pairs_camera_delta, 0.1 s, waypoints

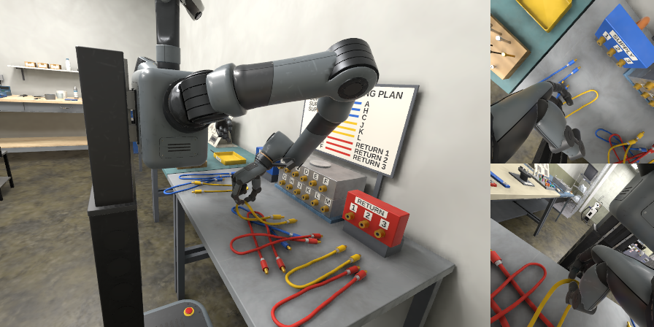R -8 126 759, -16 95 25, -89 -3 -46, 0, tips 16 35 107, 24 53 109, 6 45 63, -14 43 56. L -76 -129 1125, 29 74 -61, 24 -67 -70, 30, tips 17 -15 108, 27 -78 109, 6 -44 75, -13 -40 67. Base. Camera 1279, 8 -95 -30

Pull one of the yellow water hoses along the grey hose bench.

R: position x=-24 y=+40 z=+2 rotation rx=+0.6 ry=+0.6 rz=-1.9 thumb thumb_x=+4 thumb_y=+20 thumb_z=-11 index index_x=-2 index_y=-19 index_z=-14 middle middle_x=+0 middle_y=+0 middle_z=+0 ring ring_x=+0 ring_y=+0 ring_z=+0 | L: position x=+0 y=+0 z=+1 rotation rx=-0.4 ry=-0.4 rz=+0.3 grip=-1 thumb thumb_x=+0 thumb_y=+0 thumb_z=+0 index index_x=+0 index_y=+0 index_z=+0 middle middle_x=+0 middle_y=+0 middle_z=+0 ring ring_x=+0 ring_y=+0 ring_z=+0 | base forward=+0 left=+0 turn_left=+0.0
